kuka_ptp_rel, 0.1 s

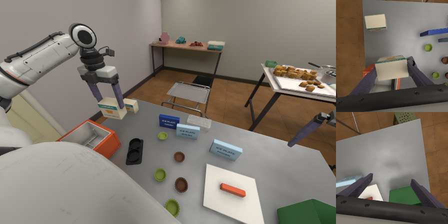R joints 97 36 -89 74 -86 97 -131, 558 -241 182, 0 0 -100, -19 -98 0, 128. L joints 124 95 -102 109 95 -111 37, 321 497 211, 0 0 -100, 38 -93 0, 94. Torso joints 343. Base. Camera 139 49 520, 61 44 -66, 58 -81 0

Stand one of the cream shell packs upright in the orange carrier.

R: PTP_REL {A1 -0.32, A2 0.15, A3 -0.10, A4 0.28, A5 -0.16, A6 -0.38, A7 0.09}
L: PTP_REL {A1 -3.36, A2 4.13, A3 4.16, A4 2.66, A5 -0.20, A6 -0.92, A7 -4.31}
L: GRIP(91.0)
SET_torso({t1 3.6})
